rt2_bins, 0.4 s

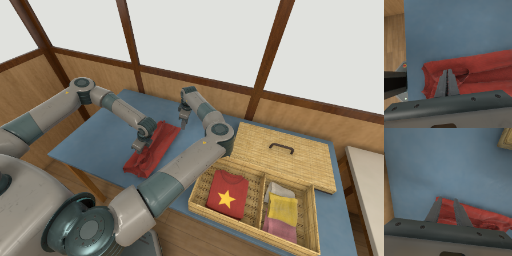R 743 -155 902, 9 17 -98, -99 -8 -11, 37. L 494 12 858, 0 39 -92, 100 0 0, 3. Base. Camera 64 -476 1658, 64 26 -72, 38 -93 1

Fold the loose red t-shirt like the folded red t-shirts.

0 128 128 128 128 128 128 182 128 117 116 146 129 128 255 128 128 128
